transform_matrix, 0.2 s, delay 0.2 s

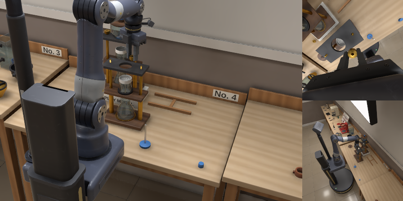R 438 -14 1108, 0 1 -100, -36 -93 -1, 27. Base. Camera -970 -592 1878, 79 27 -55, 35 -94 4
matrix: 0.932 -0.362 -0.003 0.438 -0.362 -0.932 0.012 -0.014 -0.007 -0.010 -1.000 1.108; gripper: 0.027
base: 0.000 0.000 0.000

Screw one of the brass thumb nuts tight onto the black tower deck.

matrix: 0.912 -0.409 0.001 0.464 -0.409 -0.912 0.002 -0.037 0.000 -0.002 -1.000 1.100; gripper: 0.000
